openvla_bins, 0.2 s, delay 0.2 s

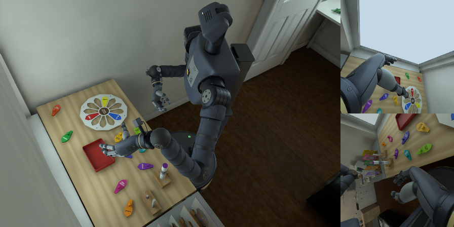R -23 -43 1434, 69 63 -34, -60 77 21, 25, tips 15 27 124, 23 67 125, 6 67 125, -10 40 66, -22 40 60. L -225 88 1008, -59 -33 74, 67 -72 21, 96, tips 15 12 123, 21 -106 124, 4 -106 125, -13 -107 122, -28 -104 102. Base. Camera 1317, 12 -61 -78

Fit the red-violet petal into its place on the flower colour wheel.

128 128 128 128 128 128 68 128 128 128 128 128 128 128 128 128 128 128 128 128 128 128 128 128 128 128 128 128 255 128 128 128 128 128 128 128 128 128 128 128 128 128 128 128 128 128 154
